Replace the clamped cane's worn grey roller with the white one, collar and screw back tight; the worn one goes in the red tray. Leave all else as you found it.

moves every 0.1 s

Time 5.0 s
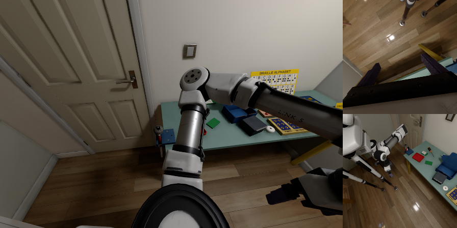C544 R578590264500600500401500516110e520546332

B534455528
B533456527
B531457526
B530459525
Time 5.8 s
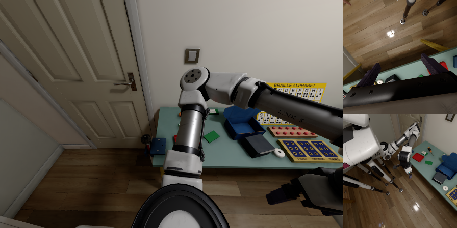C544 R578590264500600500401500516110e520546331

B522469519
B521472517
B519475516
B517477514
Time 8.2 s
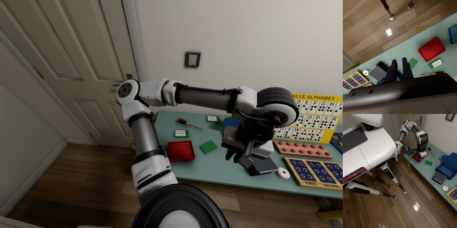C544 R548596298501600500408501538015e469555329

R451509541501509501500e429504462
R449509539500509501500e435506457
R448509536500510501500e440504452
R447510533500510500500e448507450
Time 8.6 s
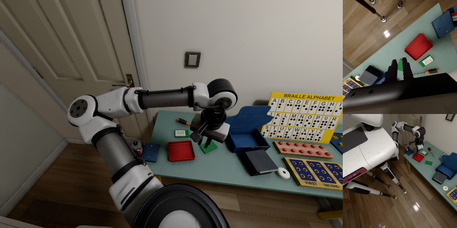C544 R527600313500600500414501551015e442558312

R445510530501509500500e454505447
R443510528501509500500e461509448
R441510525501510501500e466505446
R441510522500510501500e471507448
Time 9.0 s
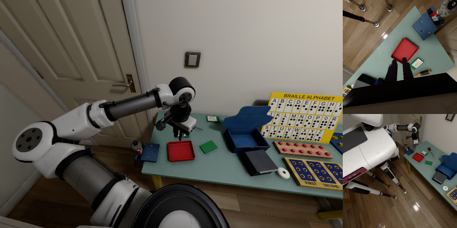C544 R503604323500600500421500562015e424562290

R440510518500509501500e477500447
R439510516500509500500e481506450
R438510513501510500500e485513454
R438510510501510501500e489505455
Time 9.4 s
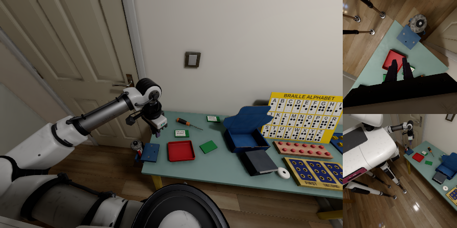C544 R478608329501600500430501571015e416565269

R441509507500509501500e492501459
R445508504500508501500e495505467
R454508502500507500500e496511474
R463506502501506500500
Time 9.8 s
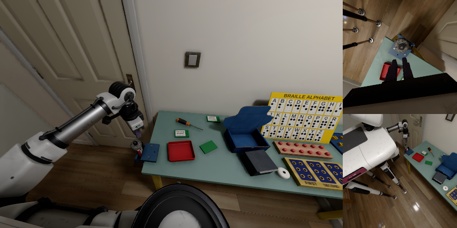C544 R457611330501600500438501578015e414567255

R476504501500504501500
R485503500500502501500
hold
R498500500
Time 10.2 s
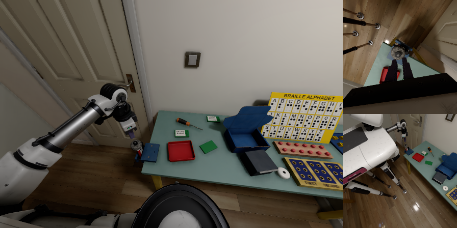C544 R451612330500600500440500580015e413570251

hold
hold
hold
R500501500500507500500
R501502500500516500500
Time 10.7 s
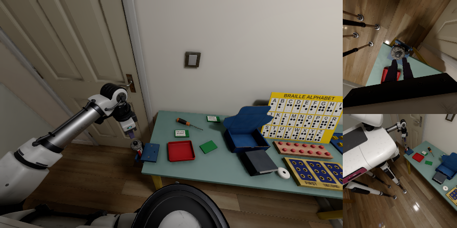C544 R451612330500600500445500584015e413570251

R501504500500529500500e500500500
R501505499500540500500e501490497
R501506499500548500500e500496497
R501506499500551499500e499508499
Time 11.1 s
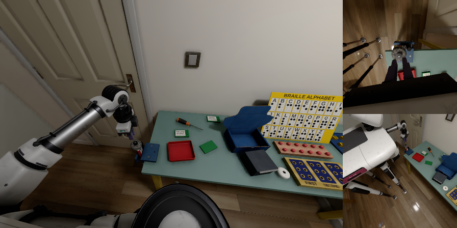C544 R452614330500600500500500600015e413568251

R501506499500553499500e499516502
R501506499501553500500e499514500
R502506499501553500500e500502499
R502507499500552500500e500493497
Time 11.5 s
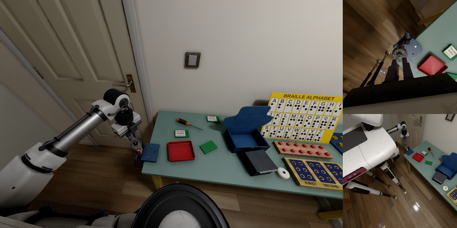C544 R452617329500600500568500573015e413573251

R501507498500552500500e501498500
R501506499500552500500e500507501
R501505499500547500500e499512500
R501505499500540499500e500510501
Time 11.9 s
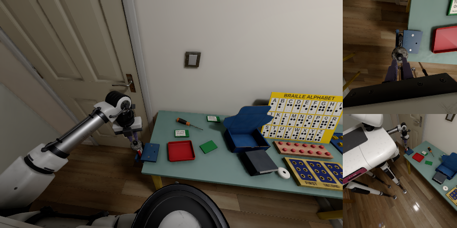C544 R453619329500600500599500513015e413574251

R501503500500529499500
R500502500500518500500
R500501500500509500500
hold
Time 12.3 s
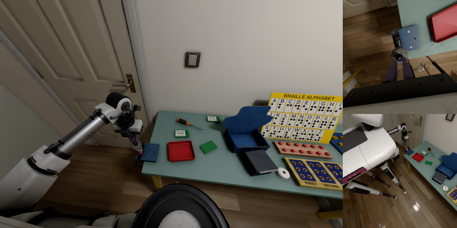C544 R453620329500600500599500489015e413577251

hold
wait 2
R500505500
R500509499
R500512499
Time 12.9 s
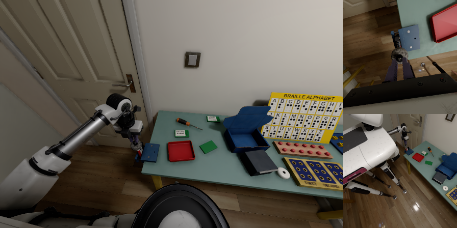C544 R453622329500600500599500490015e413578251

R500511500
R500510500
R500507500
R500504500
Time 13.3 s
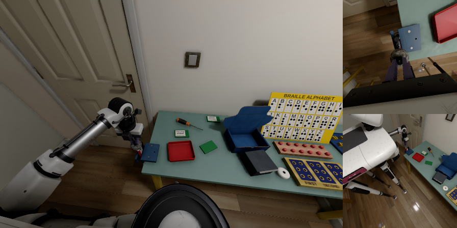C544 R453626329500600500599500490015e413580250

hold
hold
R500502500500499500485
R500502500500498500500
R500502500500496500500
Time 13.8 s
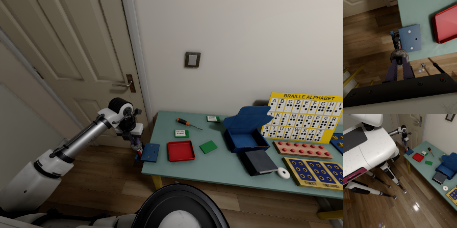C544 R453626329500600500600500491014e413580250

R500502500500492500500e500497499
R500502500500474500500
R500502500500455500500e499494499
R500502500500444500500
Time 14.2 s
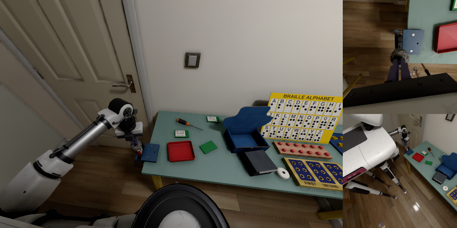C544 R453626329500600500597500525008e413579250

R500502500500442500500e501495501
R500502500499442500500
R500502500499441500500e500493500
R500502500499441500500
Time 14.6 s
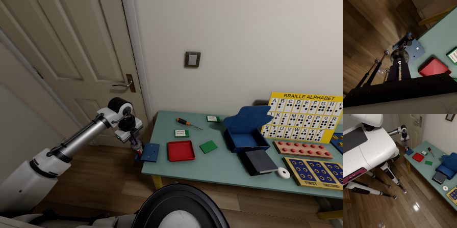C544 R453625329500600501549499587008e413576250

R500502500499442500500e500493500
R500502500499442500500
R500502500499442500500e501492502
R500502500499441500500
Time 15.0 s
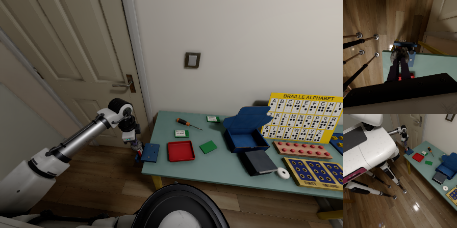C544 R453626329500600501470499595008e413575249

R500502500499441500500e501490501
R500502500499442500500
R500502500499442500500
R500502500499442500500e501492502
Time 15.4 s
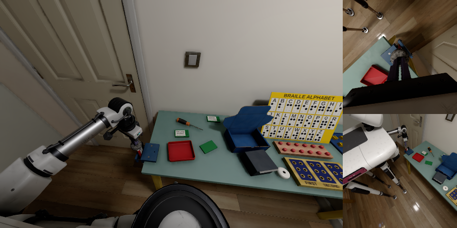C544 R453625329500600501410499543008e413571249

R500502500499441500500
R500502500499441500500e501489501
R500502500499442500500
R500502500500442500500e501490499
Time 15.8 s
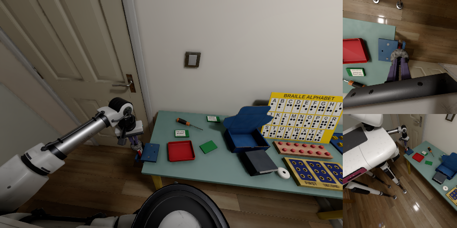C544 R453626329500600500407500464008e413567249

R500502500500442500500
R500502500500441500500e502489500
R500501500500441500500
R500501500500442500500e502488500
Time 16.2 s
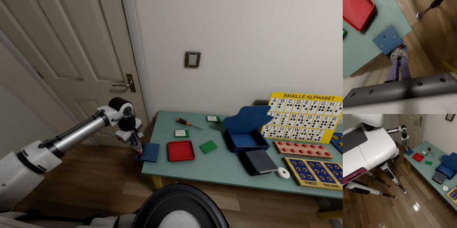C544 R453625329500600500463500407008e414563249

R500501500500442500500
R500501500500442500500e503487501
R500501500500446500500
R500501500500464500500
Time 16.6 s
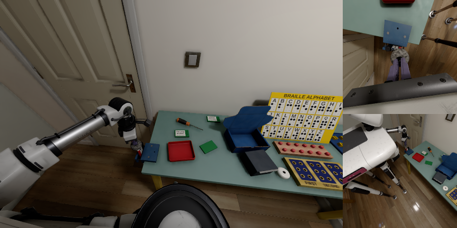C544 R453625329500600500540500408008e415558249

hold
hold
hold
R500501500500501500510
R500501500500502500508
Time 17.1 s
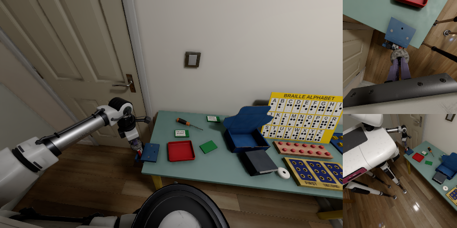C544 R453625329500600500552500414008e415558249

R500501500500504500500
R500501500500509500500
R500500500500527500500e499503499
R500499500500545500500
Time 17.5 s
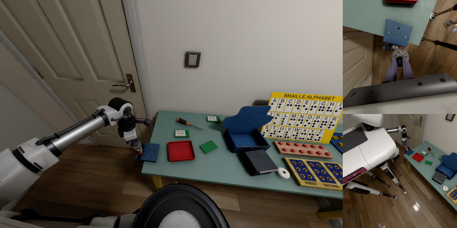C544 R453625329500600500528500404016e415558249

R500499500500555500500
R500498500500557500500e498511501
R501498501500558500500
R500499500500558500500e499508501
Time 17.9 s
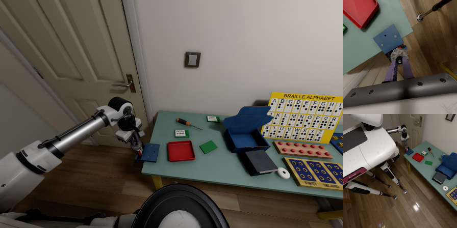C544 R453625329500600500450500413016e414563249

R500500500500558500500
R500500500500558500500
R500500500500558500500e499511502
R500500500500558500500
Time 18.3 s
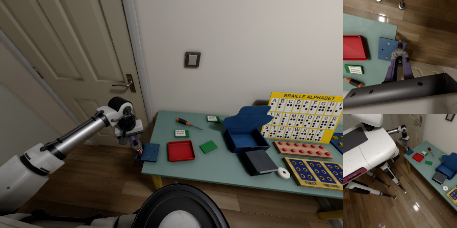C544 R453625329500600500403500477016e413568249

R500500500500558500500e499507500
R500500500500558500500
R500500500500557500500
R500500500500557500500e500506502
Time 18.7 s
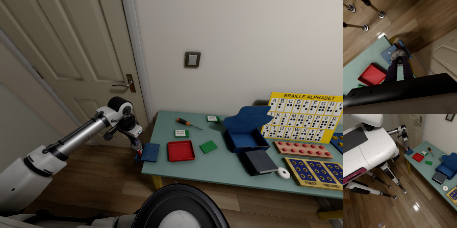C544 R453625329500600500416500555016e413572249

R500500500500558500500
R500500500500558500500
R500500500500558500500e500508502
R500500500500558500500
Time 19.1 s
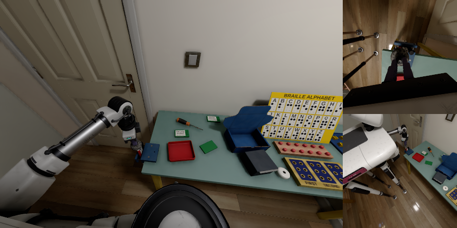C544 R453624329500600500483500599016e413574249

R500500500500558500500e500504501
R500500500500557500500
R500500500500557500500
R500500500500558499500e500507501
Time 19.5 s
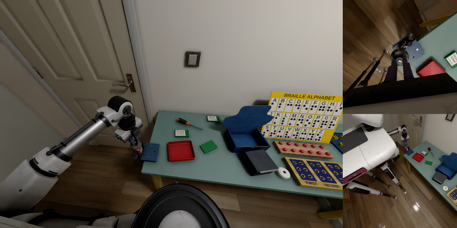C544 R453624329500600500560500580016e413577250

R500501500500558499500
R500501500500558500500e500506501
R500502500500558500500e500506501
R500502500500554500500
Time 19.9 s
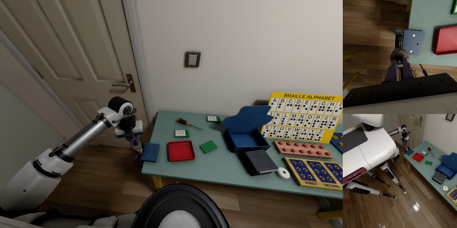C544 R453625329500600500599500511016e413580250

R500502500500535500500
hold
hold
hold
R500499500500499500484
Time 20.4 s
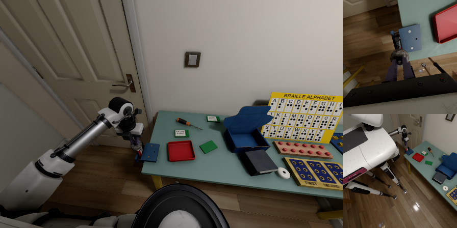C544 R453625329500600500600500490016e413581251

R500499500500498500500
R500500500500497500500
R500500500500492500500e499497497
R500500500500474500500
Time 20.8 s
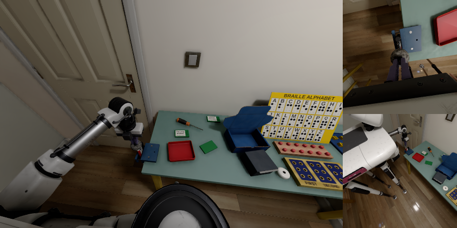C544 R453626329500600500600500499008e413581250

R500500500500455500500e499494497
R500500500500445500500
R500500500500442500500e499493498
R500500500500442500500
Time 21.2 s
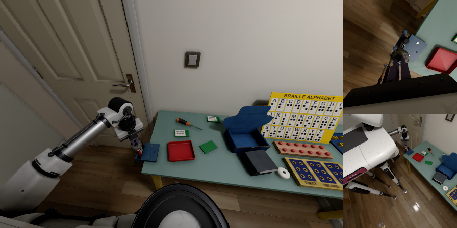C544 R453625329500600500572500569007e413578250

R500499500500442500500
R500499500500442500500e500493498
R500499500500442500500
R500499500500443500500
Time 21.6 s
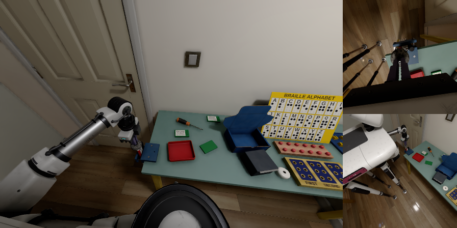C544 R453625329500600500499500600007e413576249

R500499500500443501500e500493500
R500499500500442501500
R500499500500442500500e501489500
R500499500500442500500
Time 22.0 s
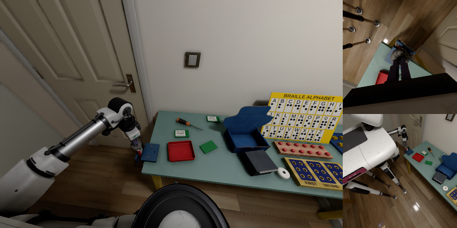C544 R453625329500600501427500568007e413574249

R500499500499442500500e501489501
R500499501499442500500
R500499501500442500500
R500499501500443500500e501490500
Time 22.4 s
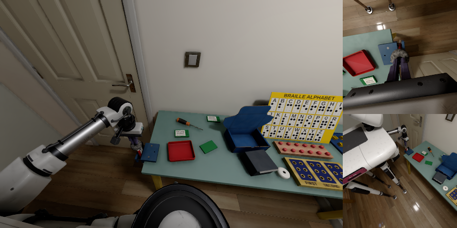C544 R453625329500600500400500493007e413571249

R500499500500443500500
R500499500500442500500e502487500
R500499500500442501500
R500499500499442501500
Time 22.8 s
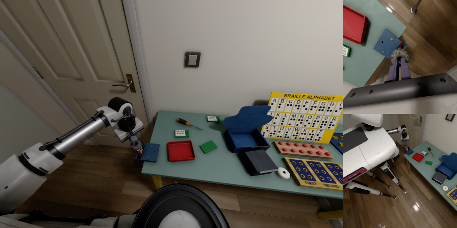C544 R453625329500600501437501423007e414566248

R499499500499442500500e502489501
R499499500499442500500
R499499500500442500500e503485500
R499499500499442501500
